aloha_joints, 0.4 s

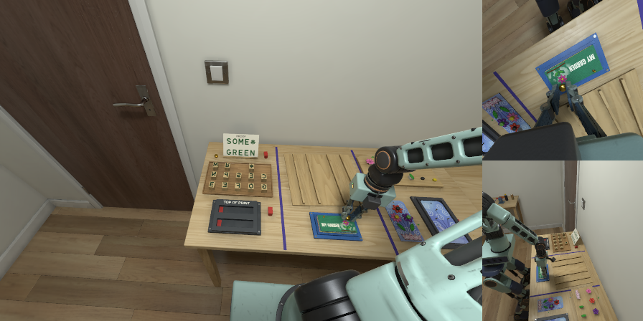R joints 73 36 47 127 -47 36 -158, 347 -206 50, 0 0 -100, 23 97 0, 16. Torso joints 347. Base. Camera -2 140 682, 67 5 -74, 7 -100 0
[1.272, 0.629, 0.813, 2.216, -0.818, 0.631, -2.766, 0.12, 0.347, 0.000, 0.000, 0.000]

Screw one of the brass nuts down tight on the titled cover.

[1.272, 0.630, 0.812, 2.215, -0.817, 0.631, -2.769, 0.05, 0.347, 0.000, 0.000, 0.000]
